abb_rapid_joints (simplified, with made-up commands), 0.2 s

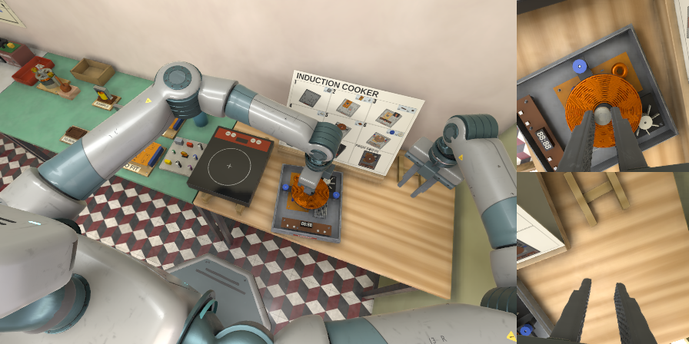R joints 92 64 -90 89 -89 93 52, 610 -498 129, -1 0 -100, -45 -89 0, 33. L joints 96 -14 -101 77 95 -79 -4, 527 -233 87, 6 0 -100, 99 -9 6, 23. Torso joints 532. Base. Camera 146 -251 828, 43 22 -87, 40 -92 -3
T_ROB_R: MoveAbsJ [92.4,63.6,-89.6,88.8,-89.1,92.7,52.0], v10, fine, tool0;
T_ROB_R: g_MoveTo 32.8;
T_ROB_L: MoveAbsJ [96.4,-14.3,-101.2,77.4,95.0,-78.7,-3.9], v10, fine, tool0;
T_ROB_L: g_MoveTo 23.0;
Set_torso [532.5];
Set_base [0.0,0.0,0.0];

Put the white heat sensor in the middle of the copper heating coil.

T_ROB_L: MoveAbsJ [95.5,-15.1,-102.1,76.2,94.0,-77.5,-5.5], v60, fine, tool0;
T_ROB_L: g_MoveTo 19.8;
